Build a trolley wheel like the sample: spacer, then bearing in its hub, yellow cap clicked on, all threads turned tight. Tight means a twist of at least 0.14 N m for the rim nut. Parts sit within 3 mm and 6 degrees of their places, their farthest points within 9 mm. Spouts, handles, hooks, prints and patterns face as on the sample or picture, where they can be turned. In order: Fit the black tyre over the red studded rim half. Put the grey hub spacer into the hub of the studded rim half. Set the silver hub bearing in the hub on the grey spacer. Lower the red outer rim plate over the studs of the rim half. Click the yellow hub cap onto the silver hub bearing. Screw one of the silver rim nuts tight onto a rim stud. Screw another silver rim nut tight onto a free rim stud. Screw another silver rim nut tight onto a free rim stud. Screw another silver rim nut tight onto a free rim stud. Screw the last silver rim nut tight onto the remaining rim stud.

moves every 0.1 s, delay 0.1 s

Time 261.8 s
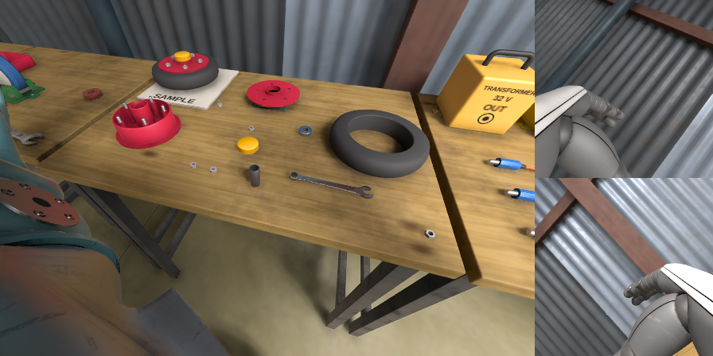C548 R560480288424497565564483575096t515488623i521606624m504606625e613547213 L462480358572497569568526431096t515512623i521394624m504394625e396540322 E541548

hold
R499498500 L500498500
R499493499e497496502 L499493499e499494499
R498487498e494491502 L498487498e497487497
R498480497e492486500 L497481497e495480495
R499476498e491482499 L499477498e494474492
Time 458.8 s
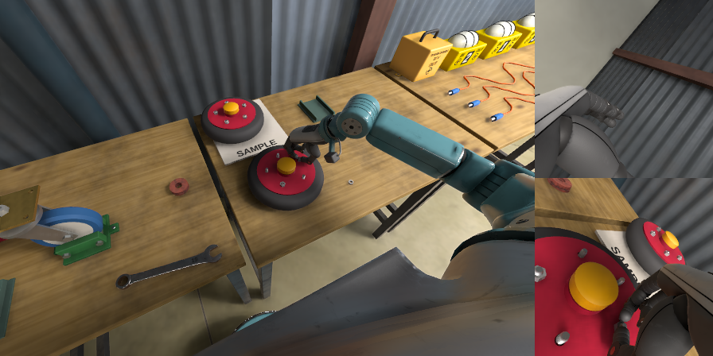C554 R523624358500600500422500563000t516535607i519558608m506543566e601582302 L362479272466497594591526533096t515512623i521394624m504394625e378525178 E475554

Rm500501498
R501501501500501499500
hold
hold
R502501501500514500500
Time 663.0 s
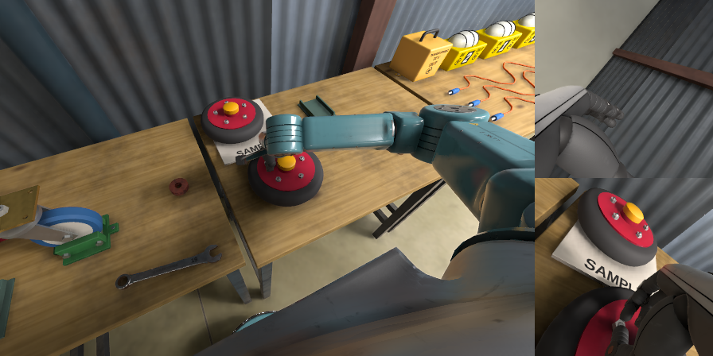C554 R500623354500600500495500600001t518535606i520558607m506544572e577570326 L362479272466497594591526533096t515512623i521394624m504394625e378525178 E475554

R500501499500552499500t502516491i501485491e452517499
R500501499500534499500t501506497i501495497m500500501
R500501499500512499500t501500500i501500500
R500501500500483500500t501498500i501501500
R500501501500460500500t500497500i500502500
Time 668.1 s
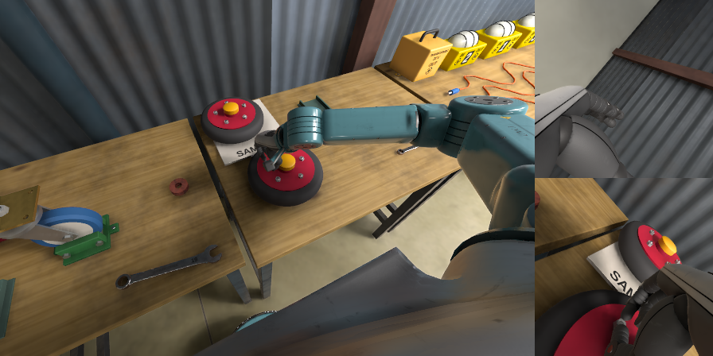C554 R500623354500600500447500585001t518535605i519560607m506544574e586566324 L362480272466497594591526533096t515512623i521394624m504394625e378525178 E475554

R500500499500553500500t502518489i503483489m500500497
R500500499501555500500t503520487i504481487
R500500499501555499500t502521487i503480487m500500497
R499500499501543499500t501511494i501489494m500500499e459513500
R500500500500524499500t500500499i501500500m500500501
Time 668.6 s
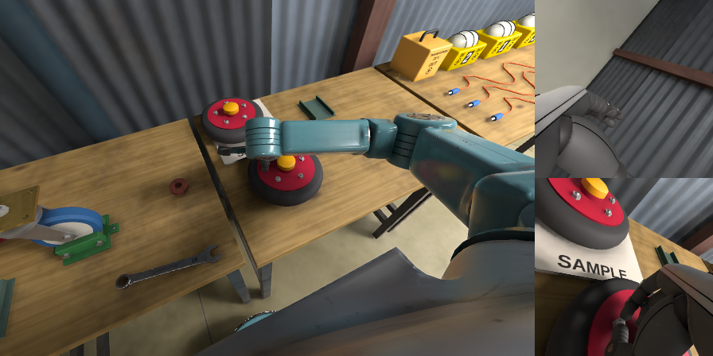C554 R500623353499600500533500594000t518536606i519559608m506544571e565576326 L362479272466497594591526533096t515512623i521394624m504394625e378525178 E475554

R500500501500497500500t500499500i500501500m500500502
R500500501500470500500t500498500i500502500
R500500501500453500500
R500500501500447500500e547479499
R500500501500446500500t500499500i500501500m500500501
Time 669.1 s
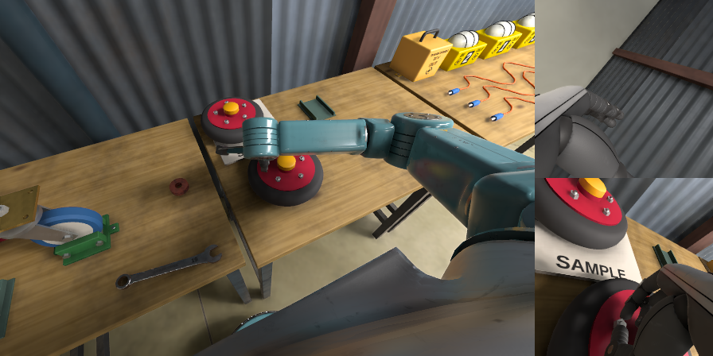C554 R500623353500600500518500598003t518534606i519561608m506544572e569574326 L362479272466497594591526533096t515512623i521394624m504394625e378525178 E475554

R500500501499446500500t500499500
R500499500500457501500t500501500i499499500m500500502
R500499501500476502500t500506498i500494498m500500501
R500500500500503501500t499502500i499498500m500500502
R500500500499530500500t500504498i500496498m500500501e481510505
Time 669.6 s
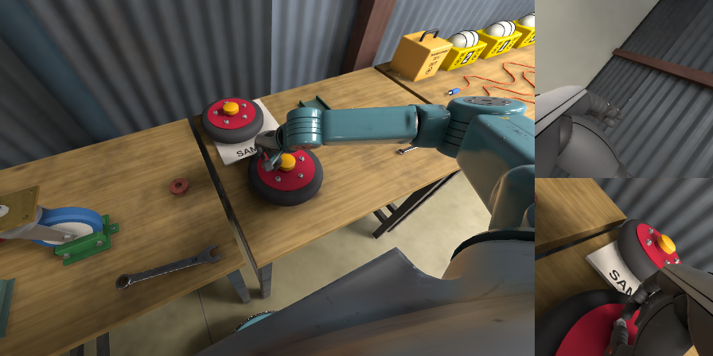C554 R500623354500600500444500583002t518535606i519560608m506543573e586565324 L362479272466497594591526533096t515512623i521394624m504394625e378525178 E475554

R500500499500547500500t501512494i502489494m500500498
R500500499500553500500t503519488i504482488m500500497
R500500499501554500500t503520487i504480487m500500497e452520504
R500500499501555499500m500500497
R500500500500544499500t501511494i502489494m500500499
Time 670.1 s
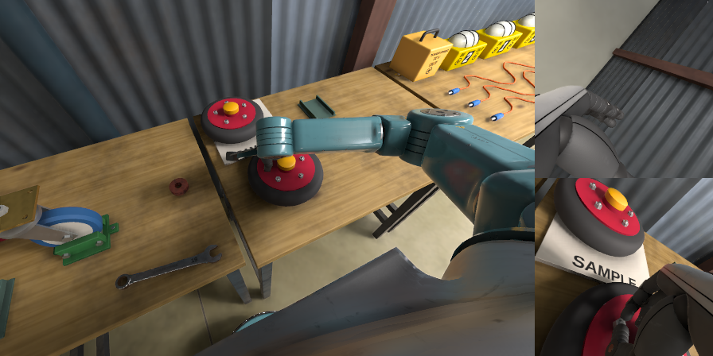C554 R500623353499600500515500599000t518536606i518560608m506543571e571573326 L362479272466497594591526533096t515512623i521394624m504394625e378525178 E475554

R500500500500524500500t499500500i499500500m500500501
R500500501500497500500t499499500i499501500m500500502
R500500501500470500500t500498500i500502500e526488503
R500500501500453500500t500498500i500503500
R501501501500447500500
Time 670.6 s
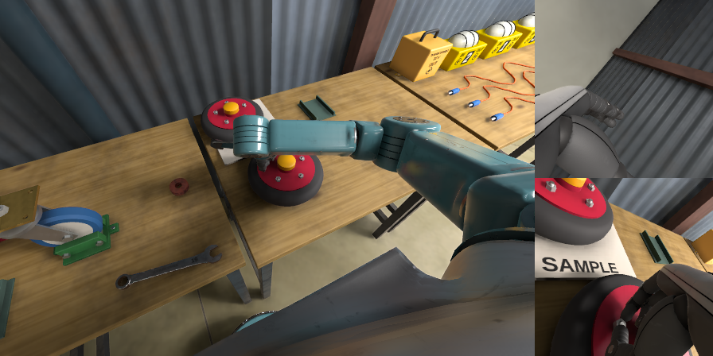C554 R500623353500600500535500594002t518535607i518560608m506543572e565576326 L362479272466497594591526533096t515512623i521394624m504394625e378525178 E475554

R500500501500446500500t500499500m500500501e547478496
R499500501500446500500t500498500m500500502
R499499500500457501500t500501500i500499499m500500502
R500499500500476501500t501507497i501494497m500500501
R500500500499503501500t500502500i500497500m500500501
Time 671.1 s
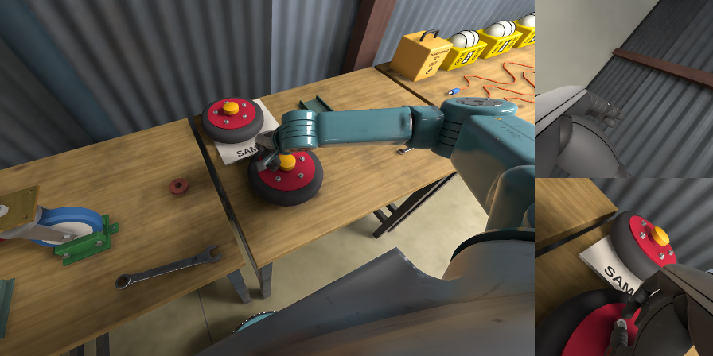C554 R500623354501600500449500586005t518533606i518562608m506543573e585566324 L362479272466497594591526533096t515512623i521394624m504394625e378525178 E475554

R500500500499530501500t500502499i500497499e482510504
R500500500500547500500t501510495i502490495m500500498
R500500499501553500500t502518489i503483489m500500497
R500500499501554500500t503520487i504481487m500500497e453520504
R500500499500554500500t502521486i503480486m500500497
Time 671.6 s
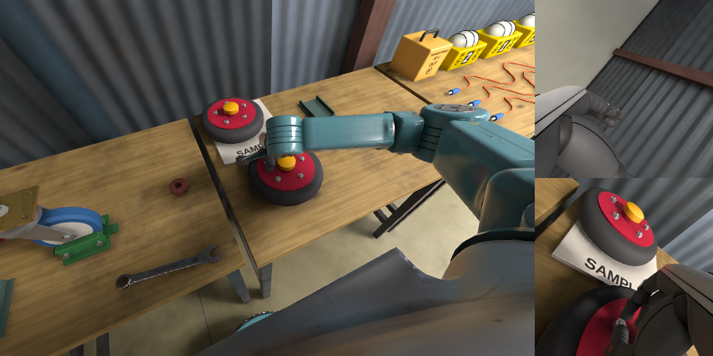C554 R501623354500600500496500600001t518536606i519560608m506543572e575571326 L362479272466497594591526533096t515512623i521394624m504394625e378525178 E475554

R499500499500544499500t500511494i501489494m500500499
R499500500500524499500t499500500i500501500m500500501
R499500501500497500500t499499500m500500502
R500500502500470500500t499498500i500503500
R500500501500453500500t500497500e542481502
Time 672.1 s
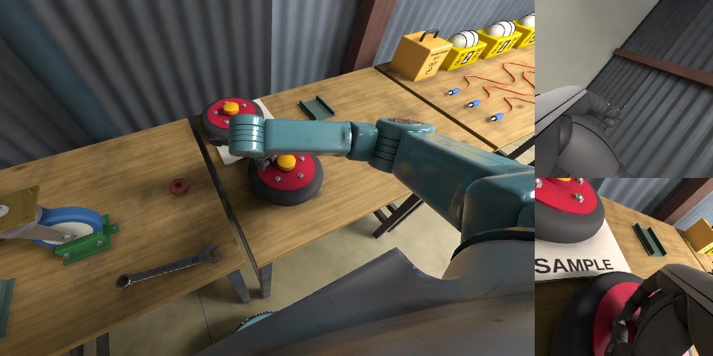C554 R500623353500600500548501588001t518536606i519560608m506543571e561577326 L362479272466497594591526533096t515512623i521394624m504394625e378525178 E475554

R500500501500447500500
R500500501500446500500t500499500
R500500500500446500500t500499500m500500501
R500499500500458501500i499500500m500500502e530481495
R500499501500478501500
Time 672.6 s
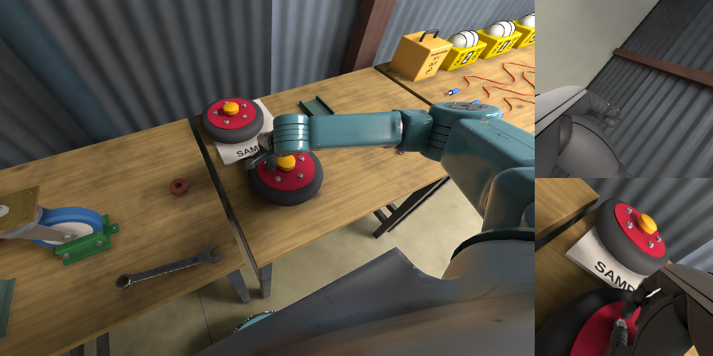C554 R500624354501600500461500592005t518533606i519562608m506543572e583568325 L362480272466497594591526533096t515512623i521394624m504394625e378525178 E475554

Rt499499500
hold
R500500500
Rt500503500i500497500
Rt500502499i500498499
R500500501500502500500t501509496i501492496m500500498
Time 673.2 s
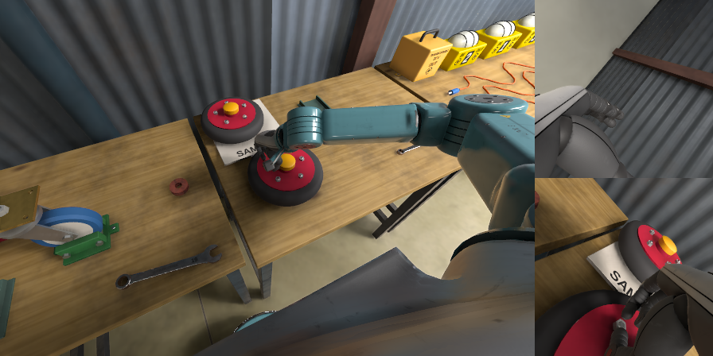C554 R500623354500600500444500583005t517532606i518562608m506543574e586565324 L362479272466497594591526533096t515512623i521394624m504394625e378525178 E475554

R500500500500520500500t500503500i500497500m500500501
R500500500500540500500t501505498i501494498m500500499
R499501500500551500500t501513493i502489494m500500498e461520507
R500501499500554500500t503519488i504483488m500500497
R501500499500555500500t503515491i503487492m500500497
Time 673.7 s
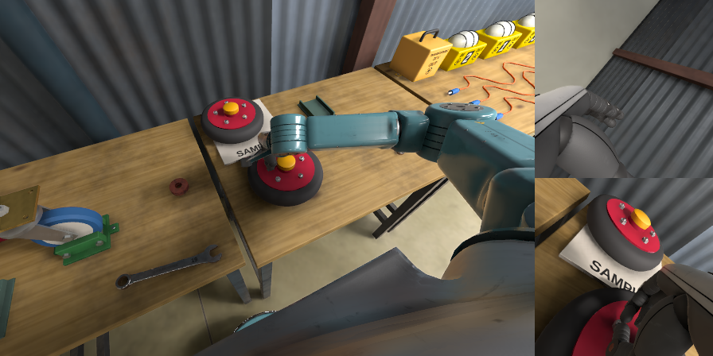C554 R500623354500600500487500599000t518537605i519556606m507543573e577570326 L362479272466497594591526533096t515512623i521394624m504394625e378525178 E475554

R500500499500551499500t502510494i502490495
R500501499501534499500t501503498i501497498m500500501e468510499
R499501500501512499500t501499500i500501500
R499501501500483500500t501498500i499502500
R500501501499460500500t501497501i499503501
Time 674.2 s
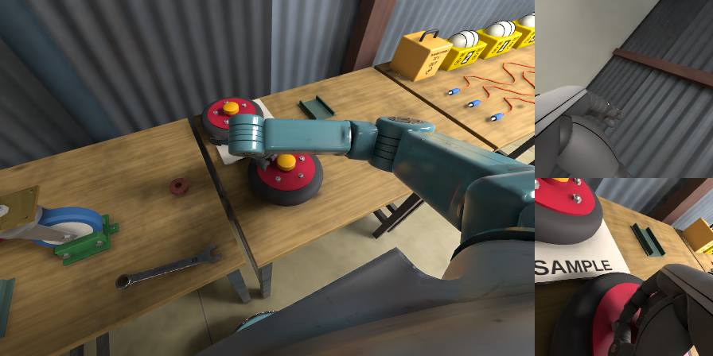C554 R501623353500600500552500586000t516537605i519555605m507543571e560577326 L362479272466497594591526533096t515512623i521394624m504394625e378525178 E475554

R501501501500449500500t500497500i499503500
R500501501500446500500t500497500e547478497
R500501500500446500500
R500500500500449501500t500501502i500499502m500500503
R500500500500466501500t501501501i500500501m500500502
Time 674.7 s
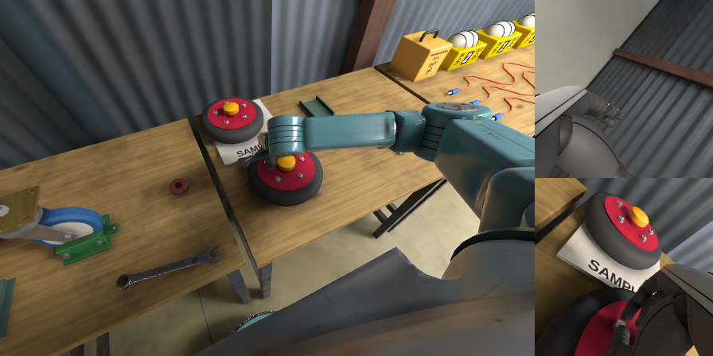C554 R500624354501600500471500596002t517534604i519558606m507543572e580568325 L362480272466497594591526533096t515512623i521394624m504394625e378525178 E475554

R500500501500489501500t501509497i501492497m499500500
R500501500499518500500t501510495m500500497
R500501499499540500500e473514506
R500501500500551500500t501510495i501493497m500500497
R500501500501554500500t502511495i502492497m500500497
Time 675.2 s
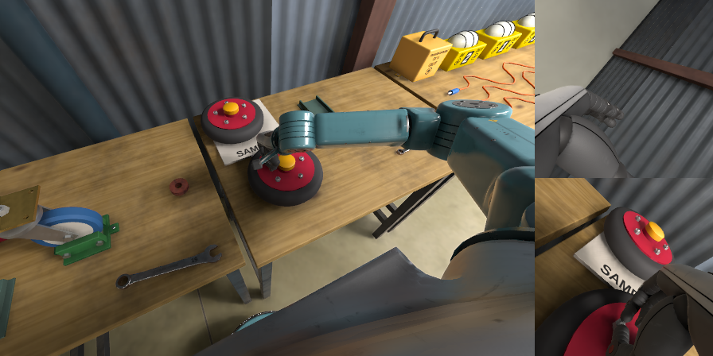C554 R500624354500600499469501595000t517536606i519556606m506543571e581568325 L362480272466497594591526533096t515512623i521394624m504394625e378525178 E475554

R501501500501555500500t502511494i501492496m500500497e451520503
R501501499500552500500t502509496i501493497
R500501499500534499500t501503499i500498499m500500501
R500501500500512499500t500499500i500501500m500500502
R501501500500483500500t500498500i500502500
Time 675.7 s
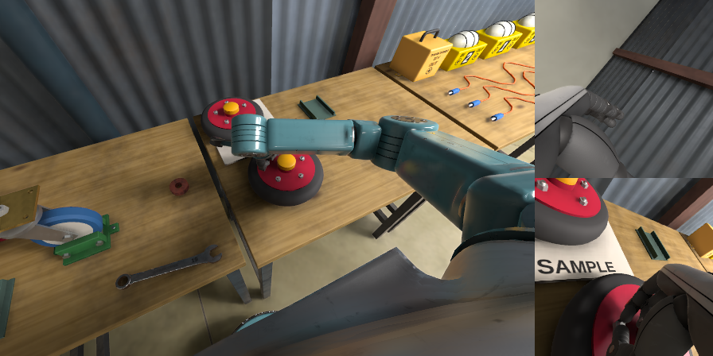C554 R500623353500600500550500587000t517536606i519556607m507543568e561577326 L362479272466497594591526533096t515512623i521394624m504394625e378525178 E475554

R501501501500461500500t500497500i500503500
R500501501500449500500t500497500e546480501
R499500501500447500500
R499500501499446500500i499502501
R499500501500449501500t500503500i499500502m500500505
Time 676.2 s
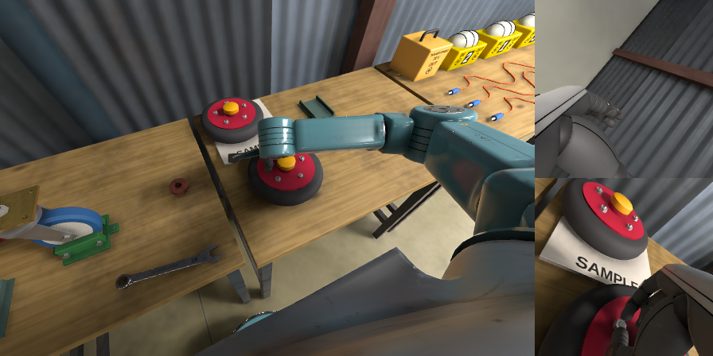C554 R500623354500600500490500599003t517533606i519559606m507543570e576570326 L362479272466497594591526533096t515512623i521394624m504394625e378525178 E475554

R500500501500466501500t501502499i500500501m500500504
R500500500500489501500t501509496i501493497m500500501
R500500500499518500500t502516491i503485491m500500497e490504503
R500500499500540500500t503521487i504481487
R500500499500551500500m500500497
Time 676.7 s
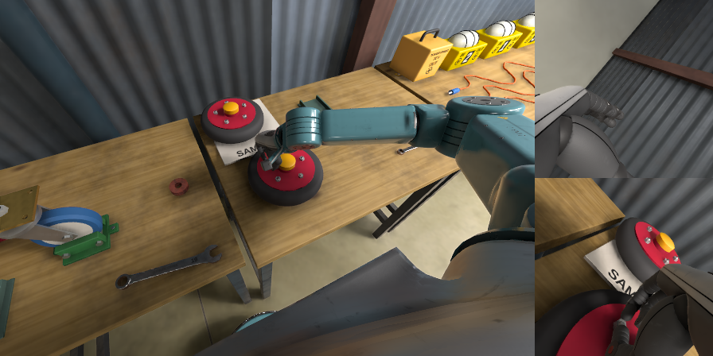C554 R500623354500600500453500588001t517535606i518559607m507543572e585566324 L362479272466497594591526533096t515512623i521394624m504394625e378525178 E475554

R500500499500554500500m500500497e455520505
R500500499500555500500t503520487i504481487m500500497
R500500499501552500500t502515491i502485491
R500500499501534499500t501505497i501495497m500500501
R500500500501512499500t500499500i500501500m500500502
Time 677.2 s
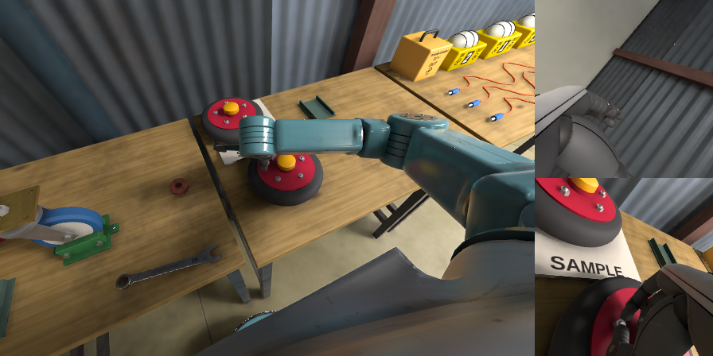C554 R500624354499600500542501591000t517536606i519559608m507543567e563576326 L362480272466497594591526533096t515512623i521394624m504394625e378525178 E475554

R500501501500483500500t500498500e515492503
R500500501500460500500t500497500i499503500
R501500501500449500500
R500500501500447500500m500500501
R500500501499446500500i499501500m500500503e545477495
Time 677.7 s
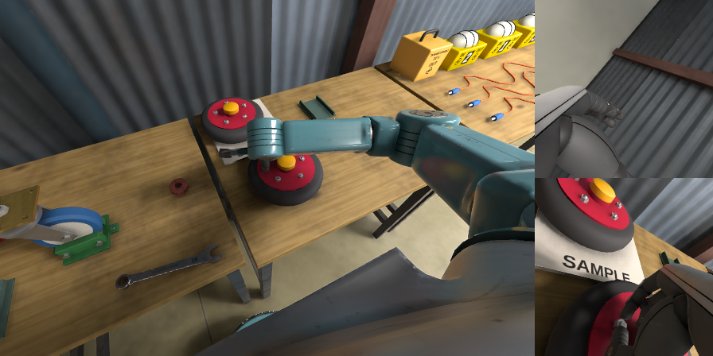C554 R500624354500600500509500600004t517533606i519561608m507543569e571573326 L362479272466497594591526533096t515512623i521394624m504394625e378525178 E475554

R499499501499449501500t500502500i499497500m500500505
R500499501500466501500i500498499
R500500500500488501500t501509496i501491496m500501500
R500500499500517501500t500502500i500497500m500501501
R500500499500540500500t501506497i501493497m500500499e474515505
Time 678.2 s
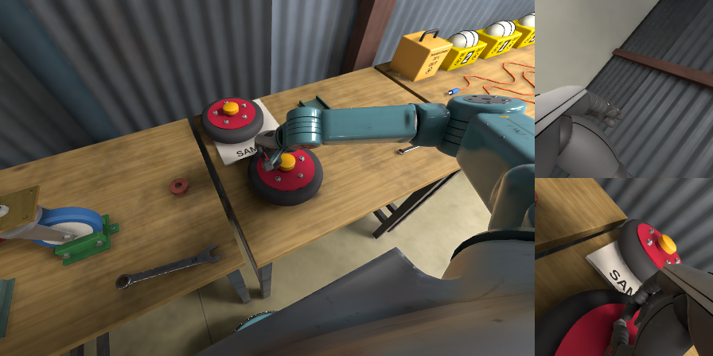C554 R500624354501600500445500584001t517535606i518559607m507543574e586565324 L362479272466497594591526533096t515512623i521394624m504394625e378525178 E475554

R500500499500552500500t502514492i503486492m500500497
R500500499500554500500t503520487i504481486
R500500499500554500500t503519488i504481487m500500497e452519503
R500500499500551500500t502515491i503485491m500500498
R500500499501534499500t500505497i500494497m500500501
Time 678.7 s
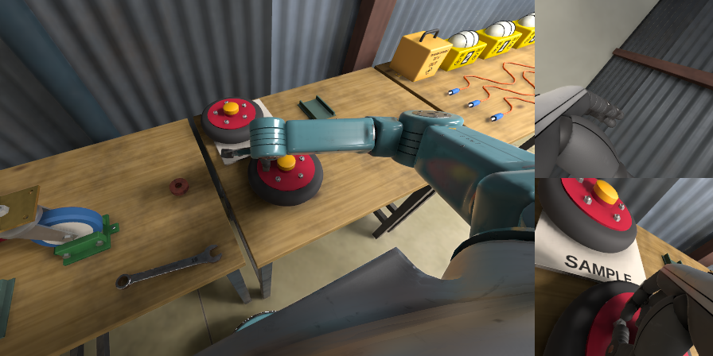C554 R500624354500600499525501597001t518536606i519559608m507544570e568574326 L362480272466497594591526533096t515512623i521394624m504394625e378525178 E475554

R500500499501512499500t500499500i499501500
R500500500500483500500t500498500i499502500
R501500501500460500500t500497500i500503500
R501500501500449500500t500498500e547480501
R500500501500447500500t500498500m500500502
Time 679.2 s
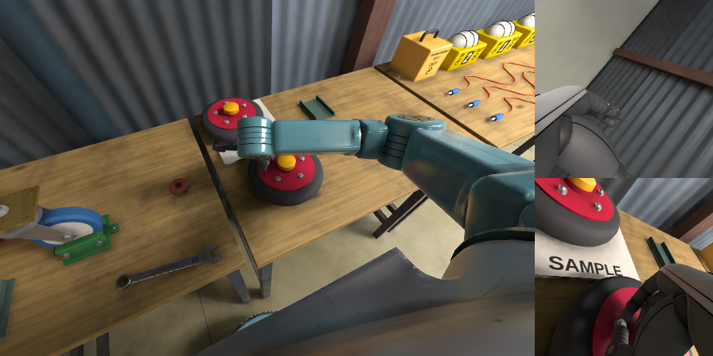C554 R500624354500600500527500596003t518534606i518561608m507544571e567575326 L362479272466497594591526533096t515512623i521394624m504394625e378525178 E475554

R499500501499446501500
R499500501499450501500t500502501i500497500m499500503
R500499501500467501500t500502500i500497499e522484496
R500499501500489501500t501509496i501491496m500500499
R500500500500517500500t500503500i500497500m500500501
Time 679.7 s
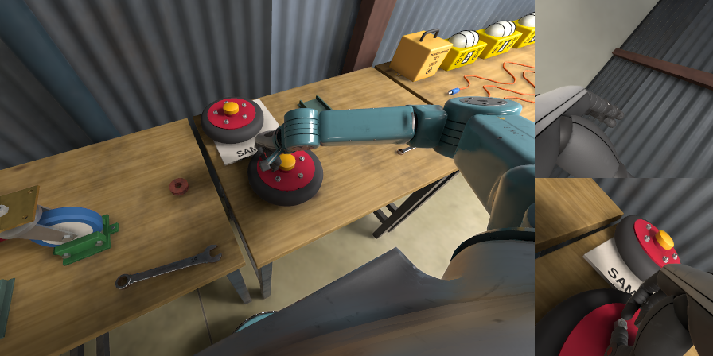C554 R500624354501600500446500584003t518534607i518560608m506543574e585565324 L362479272466497594591526533096t515512623i521394624m504394625e378525178 E475554

R500500500500540500500t501506497i502493497m500500499
R500500499500551500500t502514492i503486492m500500497e462520506
R500501499500554500500t503520486i504481486
R500500499501555500500t503518487i504482487m500500497
R500500499501552500500t502515491i503485491e454518500
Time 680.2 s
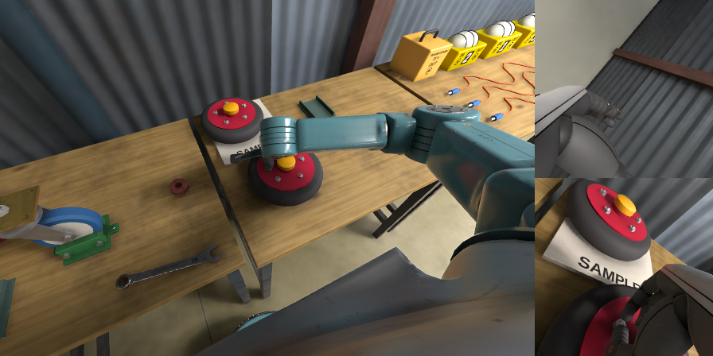C554 R500624354500600499506501600001t518535606i518559608m506543571e572572326 L362480272466497594591526533096t515512623i521394624m504394625e378525178 E475554

R500500499500534500500t501505498i501495498m500500501
R500500499500512499500t500499500i500501500
R500500500500483500500t500498500i499502500
R500500501500460500500t500497501i499503500
R501500501500449500500t500498500e546481500
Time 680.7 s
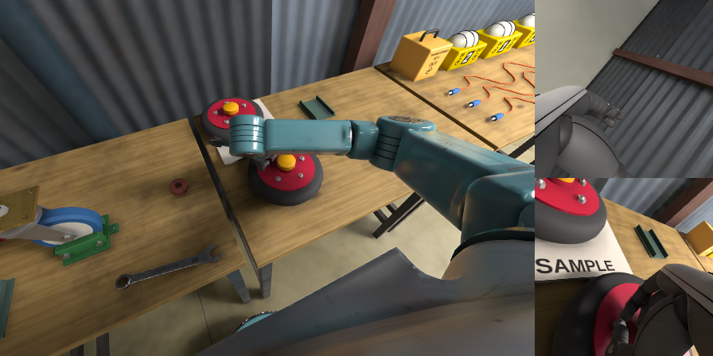C554 R500624353500600500543500590001t518535606i518560608m506543571e562576326 L362479272466497594591526533096t515512623i521394624m504394625e378525178 E475554

R500500501500447500500t500498500i500502500m500500502
R499500501500446501500
R499500501500449501500m500500502e537478494
R500499501500467501500t500499500m500500502
hold
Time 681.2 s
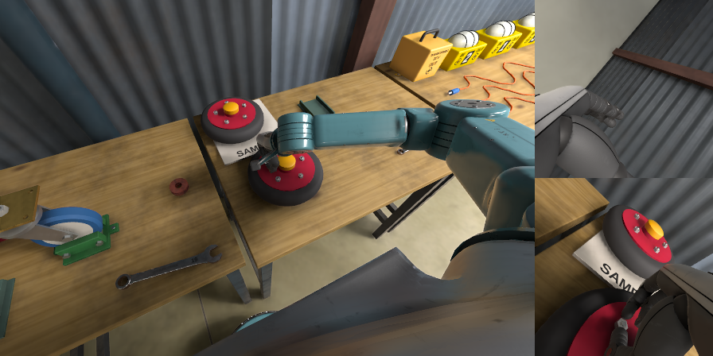C554 R500624354501600500455500589006t518532606i518562608m506543573e584566325 L362479272466497594591526533096t515512623i521394624m504394625e378525178 E475554

hold
hold
hold
R500500501500499500500t500505500i500495500
R500500501500502500500t501505498i501494497m500500499
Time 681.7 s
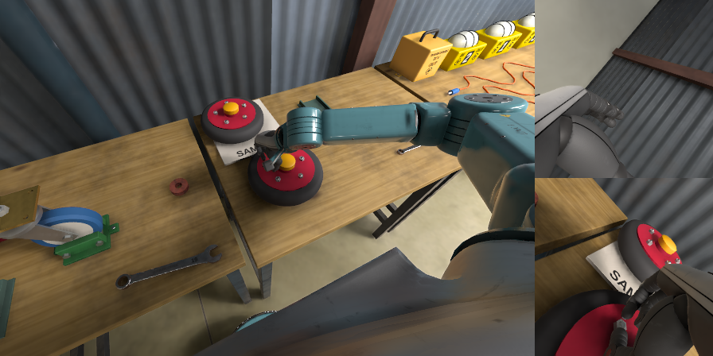C554 R500624354500600500445500583006t518532606i518562608m506543574e586565324 L362480272466497594591526533096t515512623i521394624m504394625e378525178 E475554

R500500500500520500500t500501500i500498500m500501500
R500500499500540500500t500501499i500497499
R500500499500551500500t501509495i502490495m500500498
R500500499500554500500t502518490i504483489m500500497e454519506
R500500499500554499500t503521487i505481487
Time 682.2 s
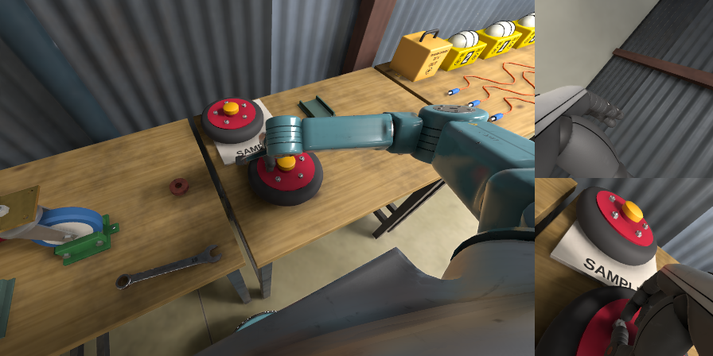C554 R500624354499600499497501600002t518534606i518559608m506544573e577570326 L362480272466497594591526533096t515512623i521394624m504394625e378525178 E475554

R500500499501551499500t502516491i503485491m500500498
R499500499501534499500t500505497i501495497m500500501
R499500500500512500500t499499500i500501500m500500502
R499500501500483500500t499498500i500502500
R500500501500460500500t499497500i500503500e535484503
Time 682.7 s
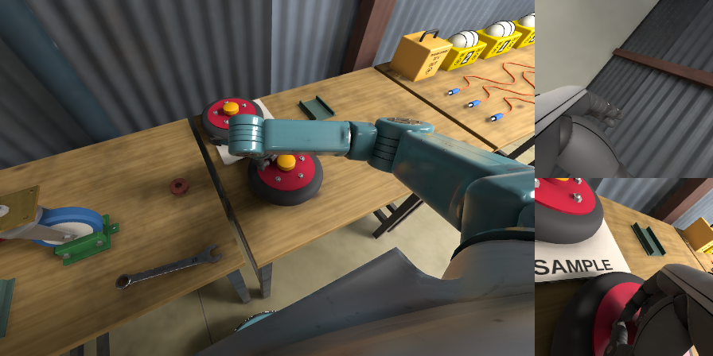C554 R500624354500600500550500587002t518534606i518559608m506544572e560577326 L362479272466497594591526533096t515512623i521394624m504394625e378525178 E475554

R500500501500449500500i500503500
R500500501500446500500t500499500m500500501
R500500500500446500500
R500500500499449501500t500503500i500497500m500500501e539478494
R500500500499466501500t500502499i500498499
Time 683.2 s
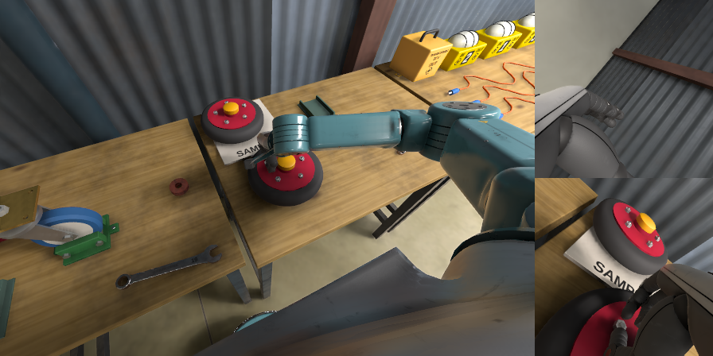C554 R500624354501600500463500593006t518532606i518562608m506544573e580569325 L362480272466497594591526533096t515512623i521394624m504394625e378525178 E475554

R500499501500489501500t500509496i501491496m500500498
R499500500500517500500t500503500i500497500m500500501
R500500500500540500500t500505498i501494497m500500499
R500500499500552500500t502513493i503487492m500500498e461519507
R500501499500554500500t503520487i504481486m500500497
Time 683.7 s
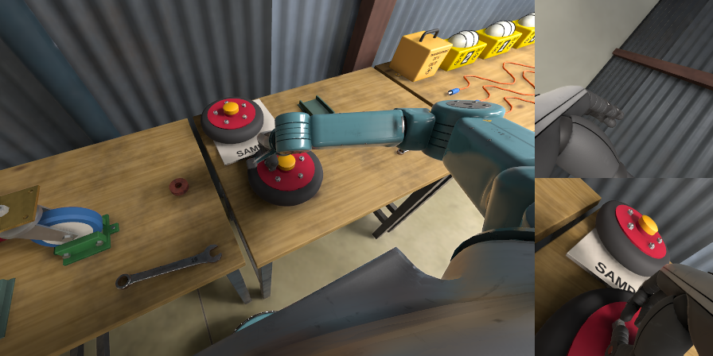C554 R500624354500600500478500597001t518535606i518559608m507544573e581568325 L362479272466497594591526533096t515512623i521394624m504394625e378525178 E475554

R500501499501554500500t502519488i504482487m500500497
R500500499501551500500t501515491i503485491
R499500499500535499500t500505497i500494497m500500501
R499500500500512499500t500499500i499500500e488501500
R500501501500483500500t500498500i500501500
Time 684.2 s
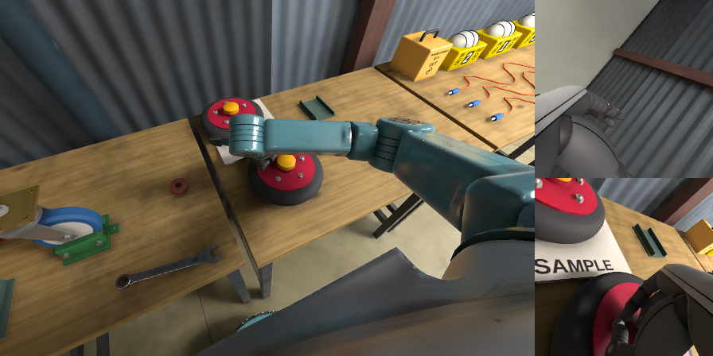C554 R501624353500600500552500585001t518535606i518559608m507544570e561577326 L362479272466497594591526533096t515512623i521394624m504394625e378525178 E475554

R500501501500460501500t500497501i500503500
R500500501500449500500
R500500501500447500500t500499500m500500501e546478498
R499500501500446500500m500500502
R499499501500449501500t500503500i500497500m500500503
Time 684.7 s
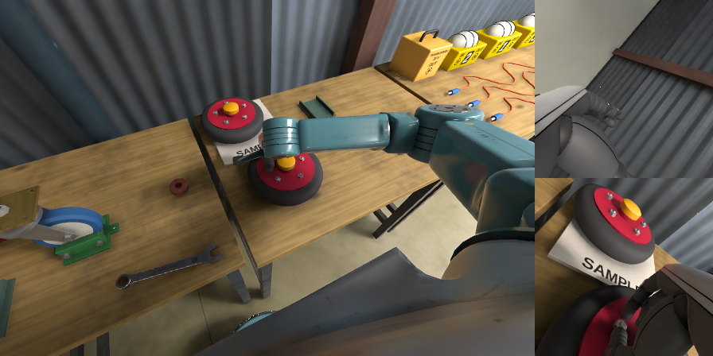C554 R500624354501600500481500598005t518533606i518561608m507544572e576571326 L362480272466497594591526533096t515512623i521394624m504394625e378525178 E475554

R500499501500467501500t500503499i500497499m500500502
R501500501500489501500t500509496i501491496m500500499
R500500500499517500500t500501500i500499500m499500500
R500500499499540500500t501507496i502492496m500500499e474514506
R500500499500552500500t502515491i503485491m500500497
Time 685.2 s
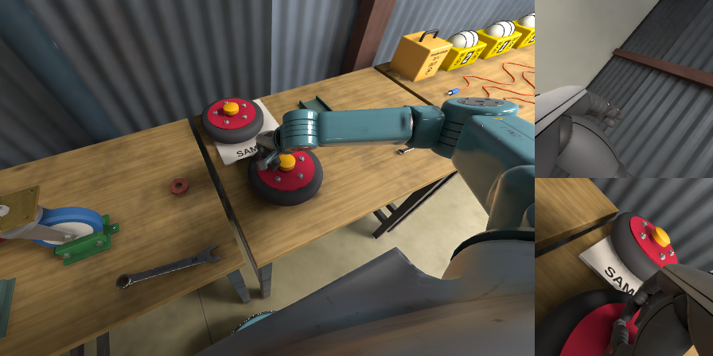C554 R500624354500600500460501592001t518535606i518559608m506543573e584566325 L362480272466497594591526533096t515512623i521394624m504394625e378525178 E475554

R500500499501554500500t503520487i504481487
R500500499501554500500t502519488m500500497e452520503
R499500499500551500500t501515491i502485491
R499500499500534499500t500505497i501495497m500500501
R499500500500512499500t500499500i500501500
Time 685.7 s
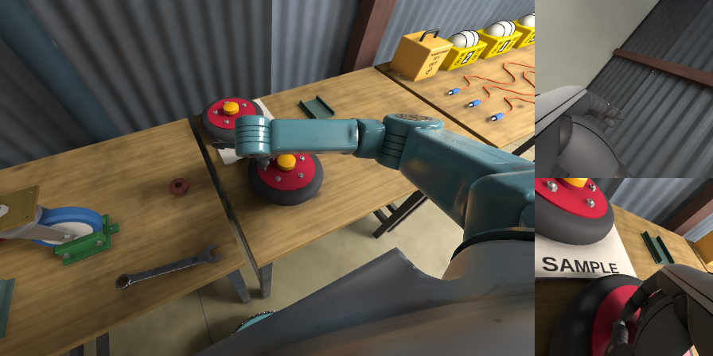C554 R501623354500600500548501588001t518535606i519558608m506543570e563576327 L362479272466497594591526533096t515512623i521394624m504394625e378525178 E475554

R499500501500483500500t500498500
R500500501500460500500t500497500i500503500e536485502
R501500501500449500500
R500500501500447501500m500500501
R499500501500446501500i499501500m500500502e545478495
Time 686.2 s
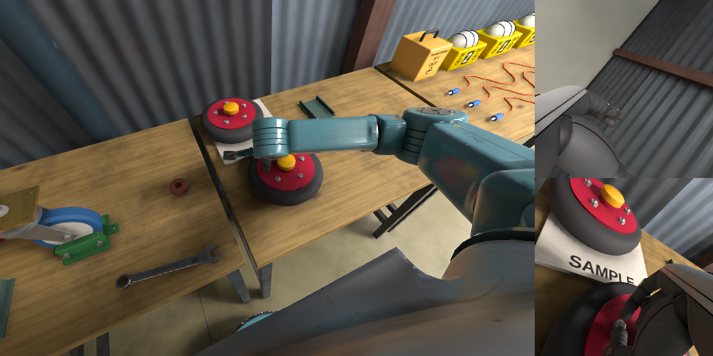C554 R500624354501600500500500600005t518533606i519561608m506544571e571572327 L362479272466497594591526533096t515512623i521394624m504394625e378525178 E475554

R499500501500449501500t499503500i499497500m500500503
R500499501500466501500t499502499i499498499
R500499500500489501500t500509496i501491496m500500499
R500500500500518500500t500503500i500498500m500500501
R500501500499540500500t501506497i501493497m500500499e473515505
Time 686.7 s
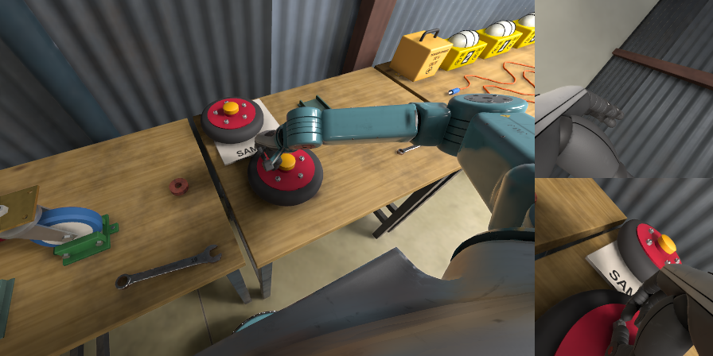C554 R500624354500600500448500585001t517535606i518559607m507543573e586565324 L362479272466497594591526533096t515512623i521394624m504394625e378525178 E475554

R500501499500551500500t502514492i503486492m500500497
R500501499500554500500t503520487i504481487
R500501499500555500500i504482488m500500497e451520503
R500501499500551500500t502516491i503485491m500500498
R500501499501534499500t501505497i501495497m500500501
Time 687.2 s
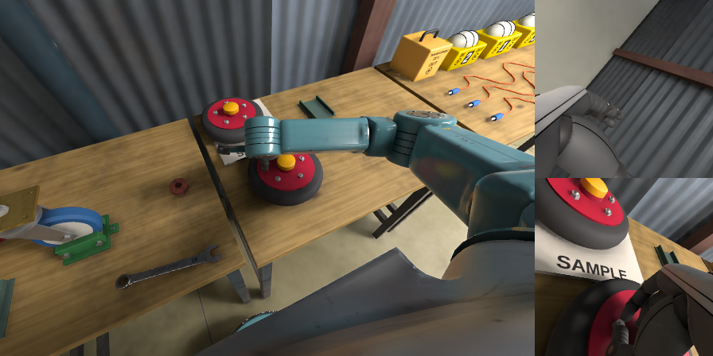C554 R500624354499600500534501594001t518535606i519558608m507543570e568574327 L362479272466497594591526533096t515512623i521394624m504394625e378525178 E475554

R500501499500512499500t500499500i500501500
R500501501500483500500t500498500
R500501501500460500500t500497500i499502500e535485502
R500500501500449500500i499502500
R500499501500447500500i499503500m500500501
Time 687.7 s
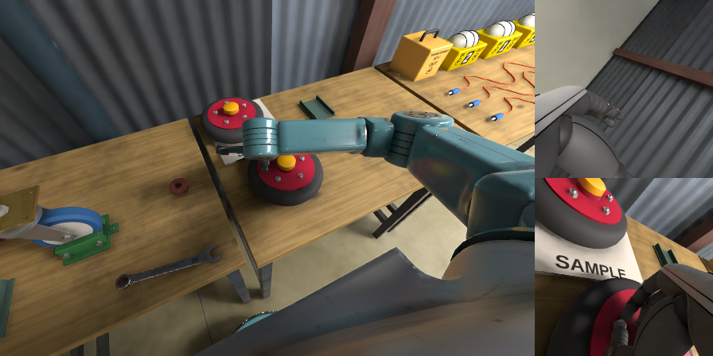C554 R500624354500600500518500598004t518533606i518560608m507543571e567574327 L362479272466497594591526533096t515512623i521394624m504394625e378525178 E475554

R500500501500446500500m500500502
R499500501500449501500t500502500i500497500m500500503e537479494
R499499501500466501500t500502499i500498499
R500499501500489501500t501509496i502491496m500500499
R500500500499518500500t500503500i500498500m500500501
